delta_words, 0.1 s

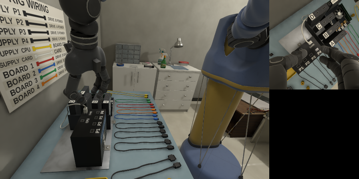R -139 196 369, -11 95 30, 60 -18 78, 34, tips 0 -30 177, 15 26 178, -15 26 178. Base. Camera 1231, 3 41 91, 100 -7 0

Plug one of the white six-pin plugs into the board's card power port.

R left 4 up 1 away 2 tipnear 5 cw 6 tipright 6 close 1t500502500i500501500m500502500 B500500500
